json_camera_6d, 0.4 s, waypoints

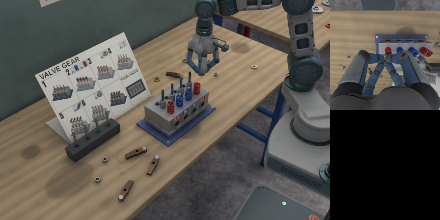R 141 -157 1350, 1 75 66, -100 3 -1, 11, tips 0 -16 155, 15 0 155, 0 14 155, -15 0 156. Base. Camera 996, -1 -75 -67
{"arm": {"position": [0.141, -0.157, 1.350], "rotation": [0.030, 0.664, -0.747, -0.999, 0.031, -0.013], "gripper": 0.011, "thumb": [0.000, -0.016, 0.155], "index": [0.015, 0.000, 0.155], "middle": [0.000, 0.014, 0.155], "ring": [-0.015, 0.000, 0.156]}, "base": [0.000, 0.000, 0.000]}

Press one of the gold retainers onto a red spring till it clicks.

{"arm": {"position": [0.128, -0.138, 1.359], "rotation": [0.031, 0.665, -0.747, -0.999, 0.026, -0.018], "gripper": 0.000, "thumb": [0.000, -0.009, 0.151], "index": [0.000, 0.000, 0.147], "middle": [0.000, 0.001, 0.148], "ring": [0.000, 0.000, 0.147]}, "base": [0.000, 0.000, 0.000]}
